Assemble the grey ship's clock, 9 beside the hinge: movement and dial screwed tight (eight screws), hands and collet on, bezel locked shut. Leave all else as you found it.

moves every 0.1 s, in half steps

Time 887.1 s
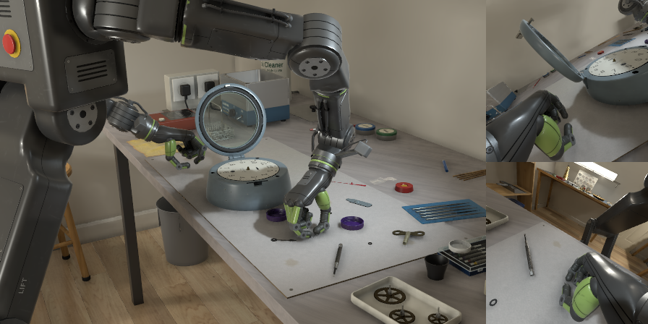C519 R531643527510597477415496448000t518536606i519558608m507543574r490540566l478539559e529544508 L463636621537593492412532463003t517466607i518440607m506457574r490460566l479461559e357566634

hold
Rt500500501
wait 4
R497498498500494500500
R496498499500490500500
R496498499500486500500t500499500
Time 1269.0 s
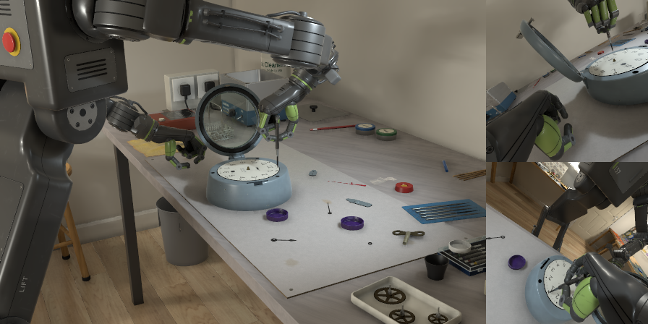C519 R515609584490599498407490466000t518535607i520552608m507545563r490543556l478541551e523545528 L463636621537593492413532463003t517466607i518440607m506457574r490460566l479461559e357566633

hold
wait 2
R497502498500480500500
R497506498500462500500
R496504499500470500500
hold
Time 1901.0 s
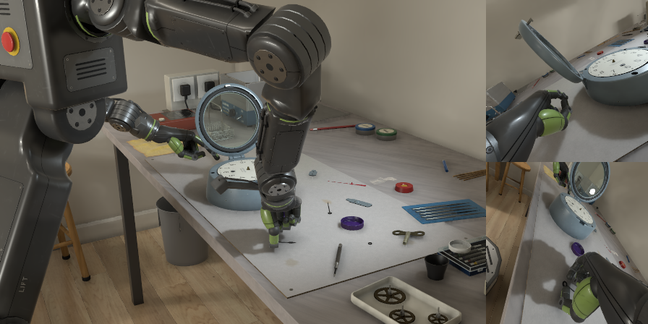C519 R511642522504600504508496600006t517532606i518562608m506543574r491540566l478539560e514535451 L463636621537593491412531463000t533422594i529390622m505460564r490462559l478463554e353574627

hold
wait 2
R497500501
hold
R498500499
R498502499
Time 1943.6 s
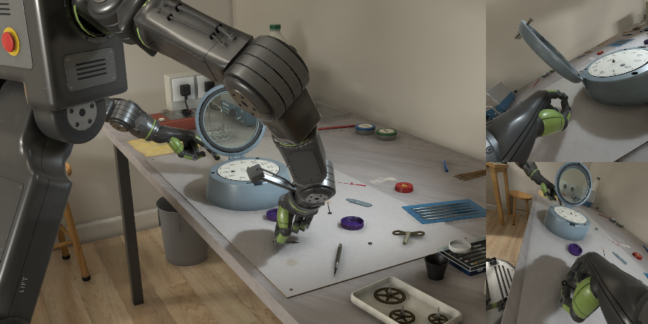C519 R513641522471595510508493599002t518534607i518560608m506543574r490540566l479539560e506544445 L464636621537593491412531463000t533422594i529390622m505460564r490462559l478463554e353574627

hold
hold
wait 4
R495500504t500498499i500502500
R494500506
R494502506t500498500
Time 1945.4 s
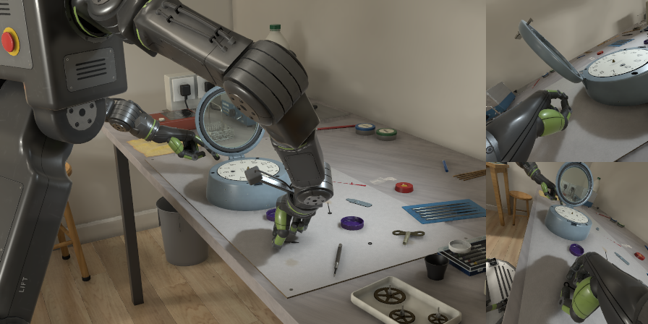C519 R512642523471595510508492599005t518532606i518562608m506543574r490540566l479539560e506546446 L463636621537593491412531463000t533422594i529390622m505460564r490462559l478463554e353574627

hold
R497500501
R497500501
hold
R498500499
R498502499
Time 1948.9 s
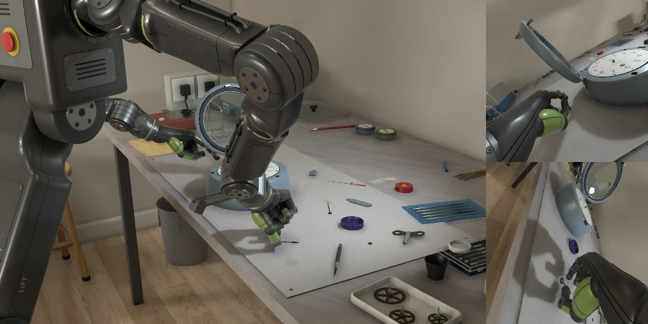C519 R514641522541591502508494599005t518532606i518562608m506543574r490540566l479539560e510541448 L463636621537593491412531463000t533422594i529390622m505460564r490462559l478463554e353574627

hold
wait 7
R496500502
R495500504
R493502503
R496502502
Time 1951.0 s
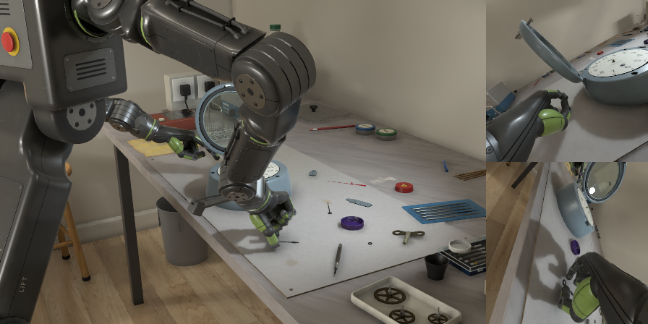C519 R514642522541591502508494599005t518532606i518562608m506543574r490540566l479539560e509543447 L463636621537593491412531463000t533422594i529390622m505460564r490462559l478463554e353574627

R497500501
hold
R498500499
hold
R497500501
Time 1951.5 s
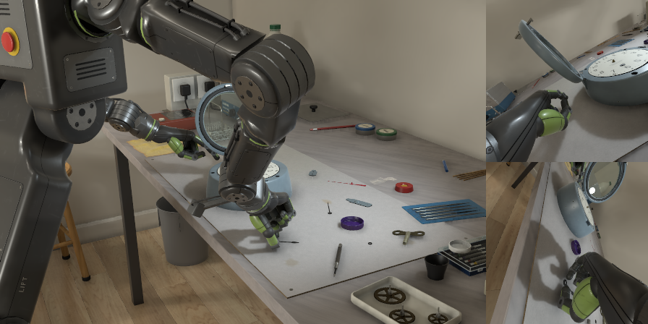C519 R514642522541591502508494599005t518532606i518562608m506543574r490540566l479539560e509544447 L463636621537593491412531463000t533422594i529390622m505460564r490462559l478463554e353574627

R497498501
Rt500500501
hold
hold
R500498500
hold
hold
hold
Rt500499500
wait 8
R497498501498500499500t500500501
R498500499496500499500
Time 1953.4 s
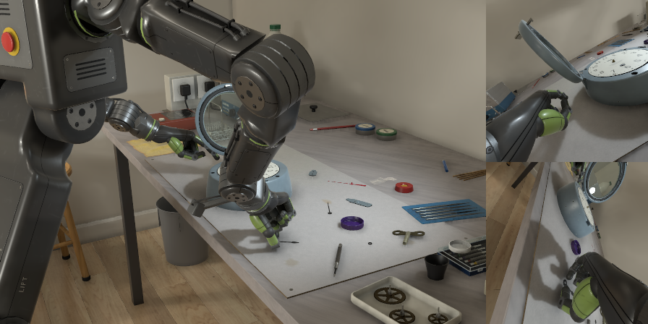C519 R514642522541591502508495600005t518532606i518562608m506543574r490540566l479539560e509544447 L463636621537593491412531463000t533422594i529390622m505460564r490462559l478463554e353574627

hold
hold
Rt500499501
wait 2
R499500502
hold
R500500500t500499501
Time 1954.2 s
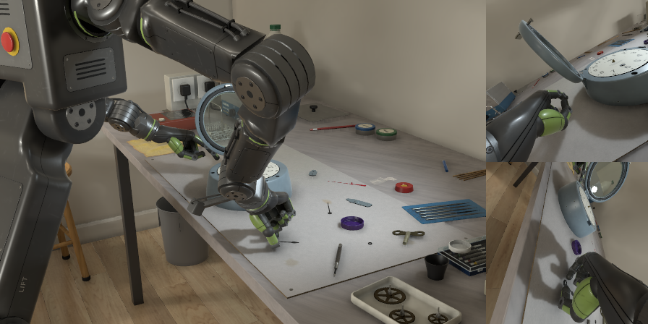C519 R514642522541591500508496600005t517532606i518562608m506543574r490540566l479539560e509544448 L463636621537593491412531463000t533422594i529390622m505460564r490462559l478463554e353574627

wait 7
Rt501499501
R500502500
hold
hold
hold
R500500500497500501500
R500500500494500501500
R500500500496500499500
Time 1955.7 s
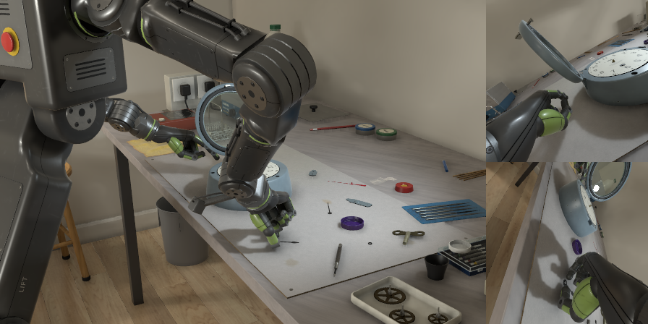C519 R514642522540591498508499600005t518532606i518561607m506543574r490540566l479539560e509544448 L463636621537593491412531463000t533422594i529390622m505460564r490462559l478463554e353574627

hold
hold
Rt500504501i500496501
Rt499504500
Rt500504500i501495500
R498502499i501495500
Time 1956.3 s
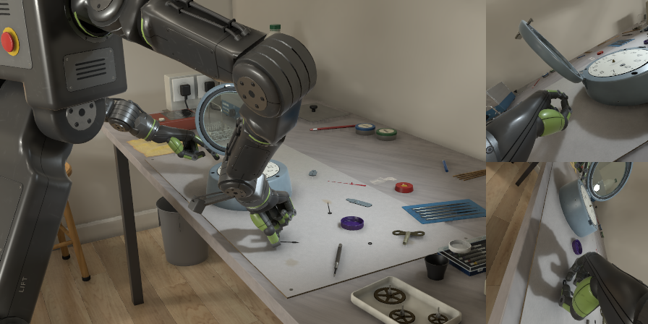C519 R514642523541591498508499600000t517536607i518558608m506543574r490540566l479539560e509544448 L463636621537593491412531463000t533422594i529390622m505460564r490462559l478463554e353574627

Rt500502500i500495500
Rt500499499i500499499
Rt500501498i500498498m500500497r500500497l500500497
Rt501502498i501496498
Rm500500497r500500497
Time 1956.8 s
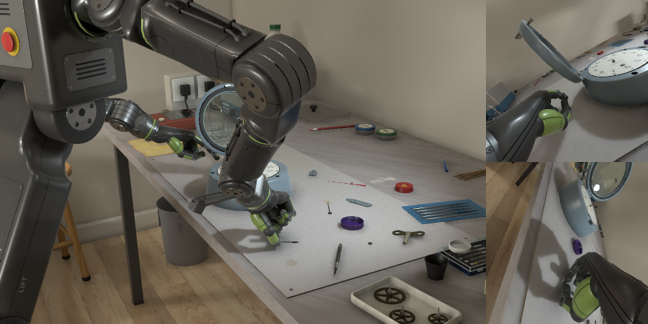C519 R514643522541591498508499600000t517536606i519556607m506543571r490540564l478539557e509544448 L463636621537593491412531463000t533422594i529390622m505460564r490462559l478463554e353574627

R498500499i500497500m500500497r500500497l501501498
Rm500500497l501501498
Rt500501500i500499500m500500497r500501498l500501498
Rm500501498r500501498l500501498
Rt500501500i500499500
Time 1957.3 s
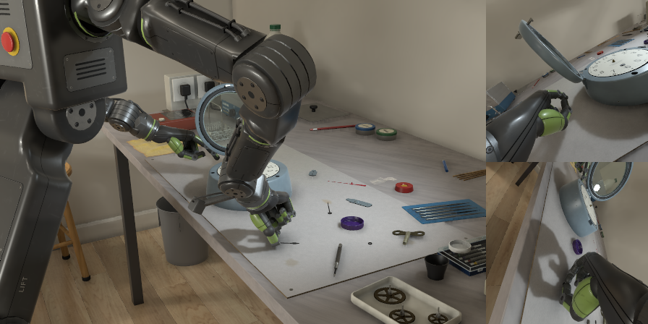C519 R514643522541591498508499600000t518538605i519552606m507544567r490541560l478541554e509544448 L463636621537593491412531463000t533422594i529390622m505460564r490462559l478463554e353574627

Rt500501500r500501499
Ri500499500
Rt500501500
hold
Rt500501500
Ri500498500
hold
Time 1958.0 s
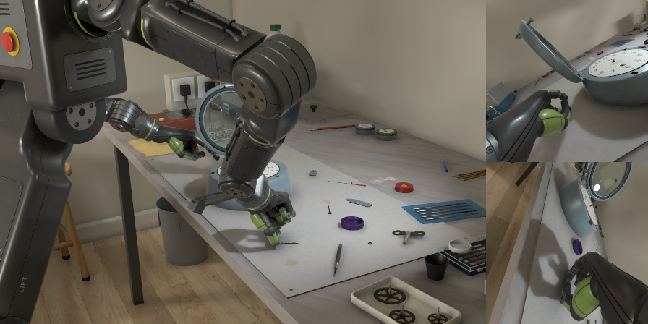C519 R514643523541591498508499600000t518539605i519552607m507544567r490542559l479541553e509544448 L463636621537593491412531463000t533422594i529390622m505460564r490462559l478463554e353574627

Rt500501500
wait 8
R498496499
R498494499
R498494499t500502500
Ri500498499
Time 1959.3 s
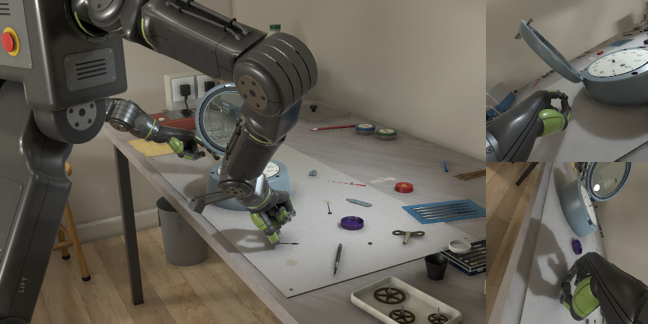C519 R514642522541591498508499600000t518539605i519552607m507544567r490542559l479541553e510543448 L463636621537593491412531463000t533422594i529390622m505460564r490462559l478463554e353574627

hold
R499496502t500502499
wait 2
R499496497t500501500i500498500
R499496494t500499500i500501500m500500501r500500501l501499501
R499496494t500497500i499505500m500499503r500500502l501498503
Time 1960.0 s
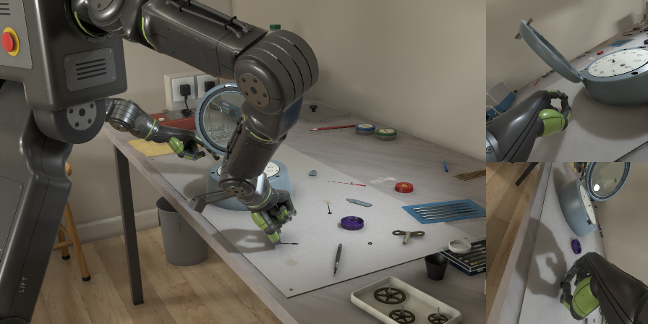C519 R514642522541591498508499600000t518539606i519552608m507544567r490542559l479541554e510543448 L463636621537593491412531463000t533422594i529390622m505460564r490462559l478463554e353574627

R499494494t500494501i499508500m500499504r499500504l500500503
R499494494i499508501r499500504l500500503
R499494494m500500502r500500502l500500503
R501496496498500499500t500498500m500500502r500500502l500500502
Rm500500502l500500501
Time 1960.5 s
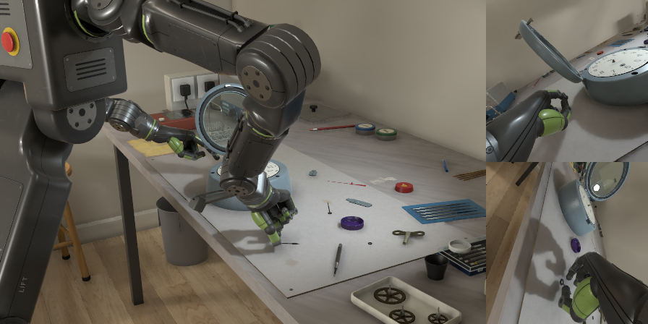C519 R514641520541591497508499600004t518533607i518561608m507543571r490541564l479540559e511541448 L463636621537593491412531463000t533422594i529390622m505460564r490462559l478463554e353574627

Rm500500502r500499501l500499501
R497498501m500500502r500499501
hold
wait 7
R496500499504500501500
R494504498507500500500
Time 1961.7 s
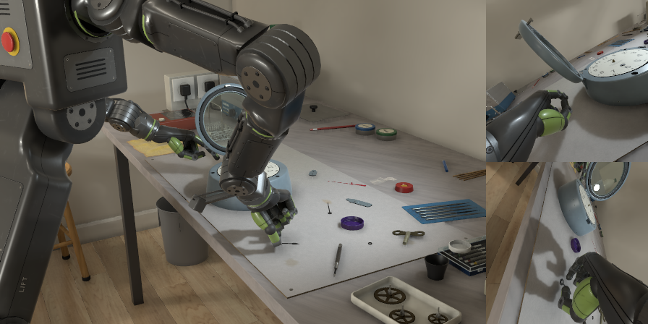C519 R514641521541591498508498600005t518533606i518561608m507543574r490541566l478539560e510541448 L463636621537593491412531463000t533422594i529390622m505460564r490462559l478463554e353574627

hold
hold
R499498502
hold
hold
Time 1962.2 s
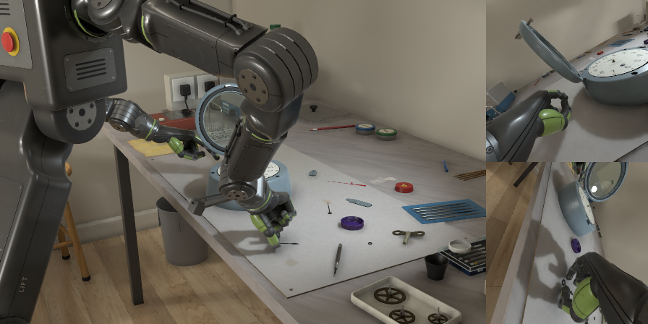C519 R514642521541591500508496600005t518533607i518561608m507543574r490541566l478539560e510542448 L463636621537593491412531463000t533422594i529390622m505460564r490462559l478463554e353574627

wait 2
R498500499
hold
R497500501
R497500501
hold
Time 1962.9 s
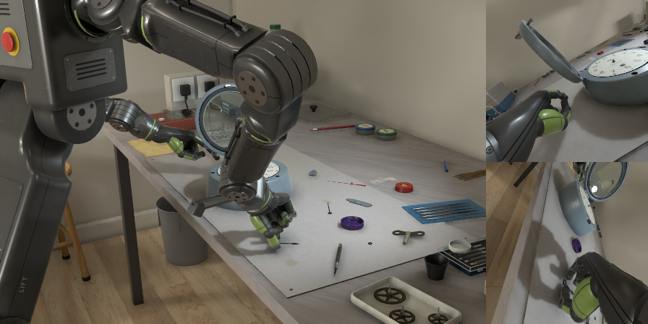C519 R514642521541591500508496600005t518533606i518561608m507543574r490541566l478539560e509542448 L463636621537593491412531463000t533422594i529390622m505460564r490462559l478463554e353574627

R498500499
hold
R498498499
hold
hold
R497498501
Ri500500499
hold
hold
hold
Ri500500501
hold
Rt500501500
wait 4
Rt500499500
hold
Ri500499499
hold
hold
hold
R500500500
Ri500500501
hold
R497498501
Ri500501500
hold
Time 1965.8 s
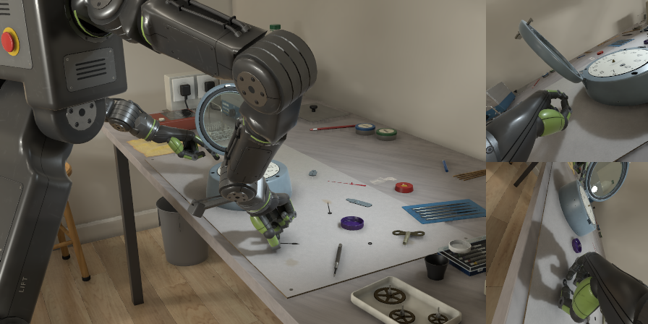C519 R514642521541591500508496600005t517533606i518561608m507543574r490541566l478539560e509543448 L463636621537593491412531463000t533422594i529390622m505460564r490462559l478463554e353574627

hold
Rt500503499i500497499
Rt501509496i501491496m500500497r500500498l501501498
Rt501511495i502490495r500500497
Rt501511495i502490495m500500497r500500497l501501497
Rt499497504i499503504m500500503r500500502l500499502
Rt500499501i500499502m500500502r500500502l500499501
Rt500496503i499504503m500501502r500500502l500500502
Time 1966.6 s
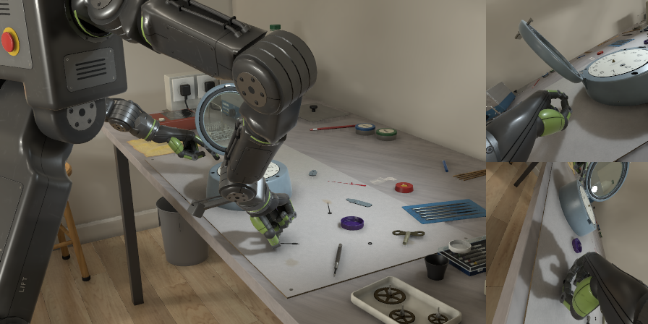C519 R514643521541591500508496600000t518540605i519554606m507543573r490540565l479539559e509543448 L463636621537593491412531463000t533422594i529390622m505460564r490462559l478463554e353574627

Rm499501501r500500501l500500501
Ri499504502
Rm500500501
Rt499498501
R498500499i499502502
hold
Rt500498501
Rt500499500i499503501
hold
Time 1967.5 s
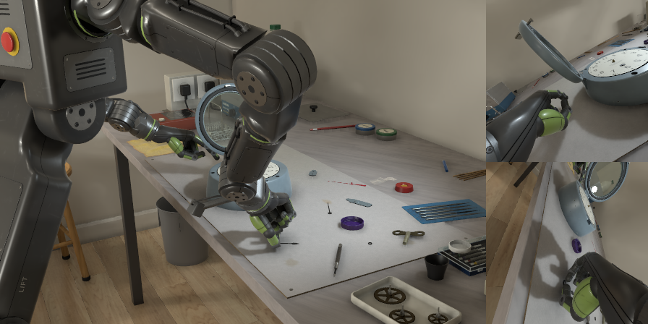C519 R514642521541591500508496600000t517536607i518557608m506544575r490540566l478539560e509542448 L463636621537593491412531463000t533422594i529390622m505460564r490462559l478463554e353574627

Rt500501499
Rt500501500
hold
Ri499501501
hold
hold
Ri499500502
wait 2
R499500497
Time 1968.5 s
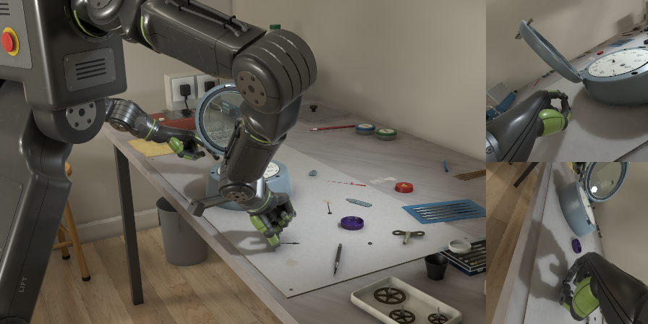C519 R514642521541591500508496600000t517537607i518557608m507544574r490540566l478539560e509542448 L463636621537593491412531463000t533422594i529390622m505460564r490462559l478463554e353574627

R499498497
R499496497
hold
R500498500i500500499
hold
hold
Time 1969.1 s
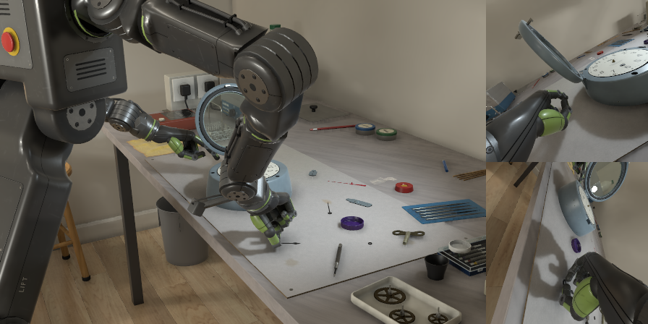C519 R514642520541591500508496600000t517537607i518558608m507544574r490540566l478539560e510542448 L463636621537593491412531463000t533422594i529390622m505460564r490462559l478463554e353574627

R498496499501500513500t500495500i499504500
R501494498501500527500i499505500
R503494499502498533500
R503496499504498534500t500498500i500501499
R501496498502500533500
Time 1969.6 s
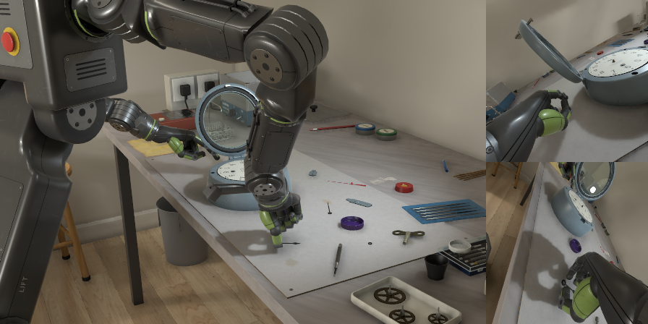C519 R514642520516599502508496600006t517532607i518562608m506544574r490540566l478539560e513535450 L464636621537593491412531463000t533422594i529390622m505460564r490462559l478463554e353574627

R501496498502500533500
R500496500502498533500
R499498497502498530500
R499498497501500520500
hold
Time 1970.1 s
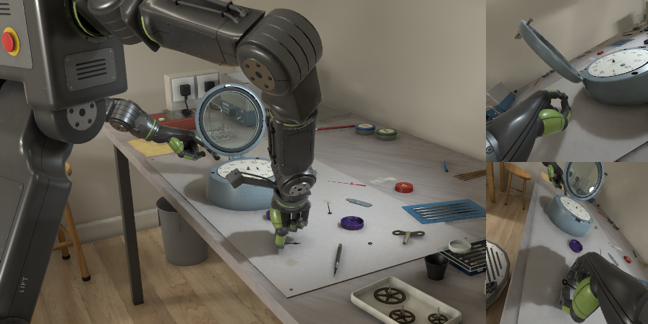C519 R513642520492600504508497600006t517532606i518562608m506544574r490540566l478539560e511536447 L464636621537593491412531463000t533422594i529390622m505460564r490462559l478463554e353574627

R499496502
hold
hold
hold
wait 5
R496498502
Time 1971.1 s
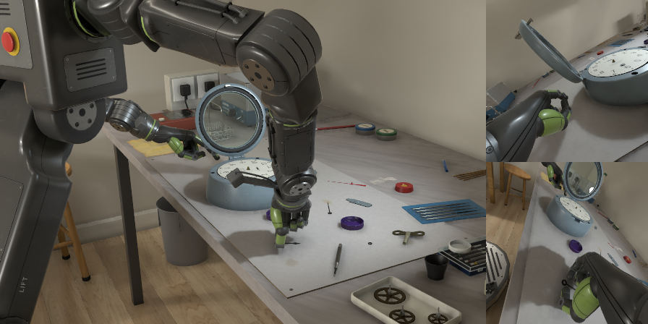C519 R513642520492600504508497600006t517532606i518562608m506544574r490540566l478539560e511536447 L463636621537593491412531463000t533422594i529390622m505460564r490462559l478463554e353574627

R495500504
R495502504
R495502504
R496500502
hold
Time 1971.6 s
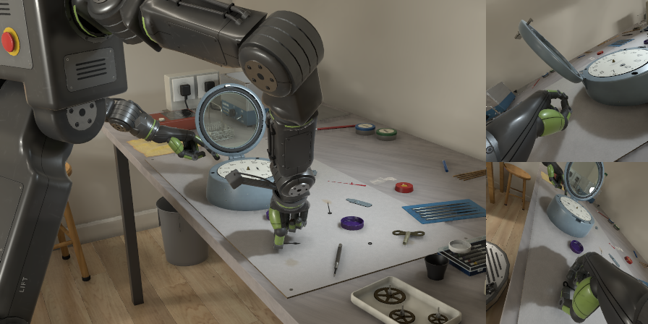C519 R513642521492600504508497600006t517532606i518562608m506544574r490540566l478539560e512537448 L464636621537593491412531463000t533422594i529390622m505460564r490462559l478463554e353574627

hold
hold
R497500501
hold
R497500501
hold
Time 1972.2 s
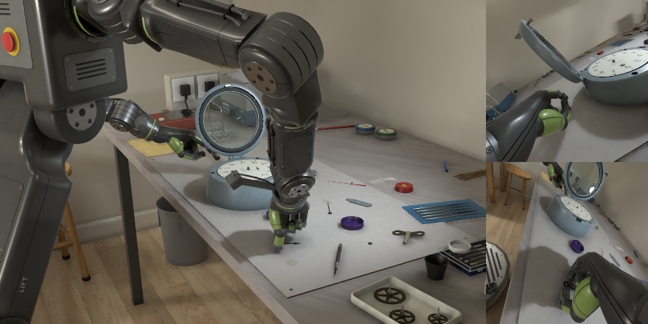C519 R513643521492600504508497600006t517532606i518562608m506544574r490540566l478539560e511537448 L464636621537593491412531463000t533422594i529390622m505460564r490462559l478463554e353574627

R498500499
R498500499
R497500501
R497500501
hold
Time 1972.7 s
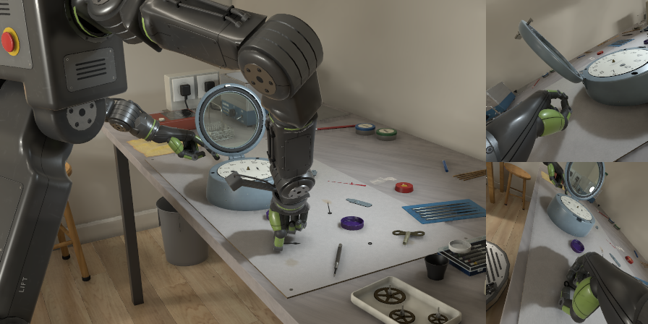C519 R513643521492600504508497600006t517532606i518562608m506544574r490540566l478539560e511538448 L463636621537593491412531463000t533422594i529390622m505460564r490462559l478463554e353574627

R497498501t501500500
hold
hold
R498498499
hold
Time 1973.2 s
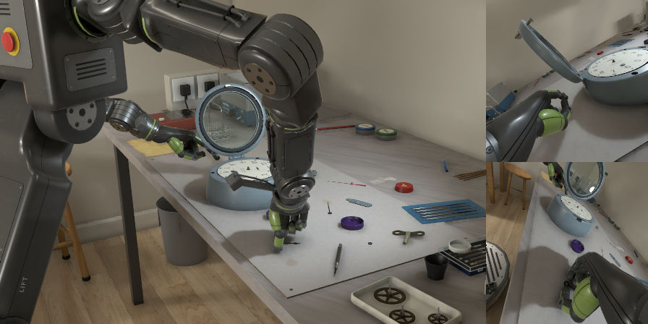C519 R513643521492600504508497600006t518532606i518562608m506544574r490540566l478539560e511538448 L463636621537593491412531463000t533422594i529390622m505460564r490462559l478463554e353574627

hold
hold
hold
Rt499499500
hold
hold
hold
Rt500500501
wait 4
R497500501
hold
Rt501500500
hold
hold
hold
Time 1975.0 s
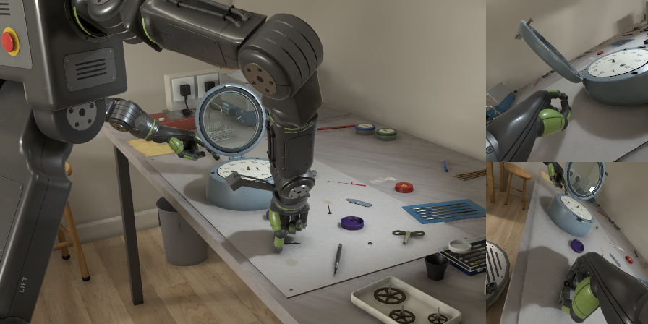C519 R513643521492600504508497600007t518531606i518562608m506544574r490540566l478539560e511538448 L463636621537593491412531463000t533422594i529390622m505460564r490462559l478463554e353574627

R497500501
hold
hold
hold
Rt501500501
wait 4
Rt500505500i501495500
hold
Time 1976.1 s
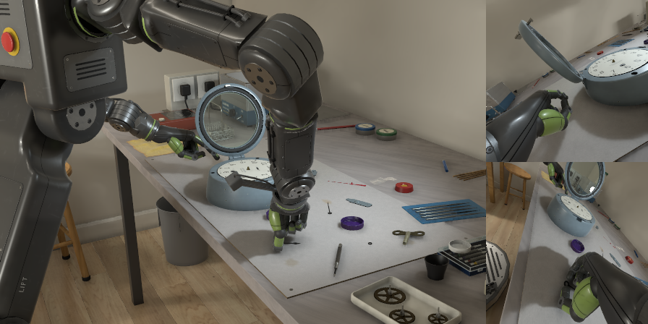C519 R513643521492600504508497600003t518534606i518559608m506544574r490540566l478539560e511538449 L463636621537593491412531463000t533422594i529390622m505460564r490462559l478463554e353574627

Ri501495500
Ri500495500
Rt500497500i499500500
Rt500500499i500499499m500500499l501500499
Rt500501498i500498498m500500497r500500497l501500497
